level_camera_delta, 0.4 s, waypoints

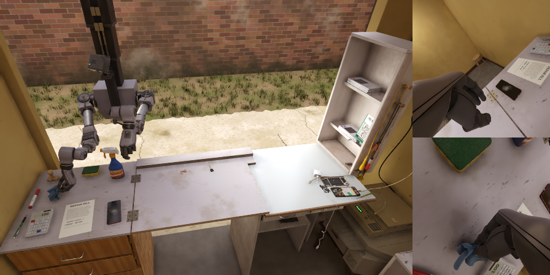R -818 1017 957, -68 60 -42, 67 74 -4, 0, tips 14 36 125, 21 49 125, 5 48 125, -12 43 56, -28 40 51. L -412 803 1002, 0 100 0, -1 0 100, 26, tips 15 -26 125, 22 -67 126, 5 -67 125, -11 -40 66, -27 -37 59. Base. Camera 1086, 0 57 82, 100 0 0

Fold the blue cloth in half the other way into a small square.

R521502511520500504500t503523492i499490496m500492496r500500500l500500500 L500500500500500500501t499499500i500500500m500500500r500500499l500500500 B500500500
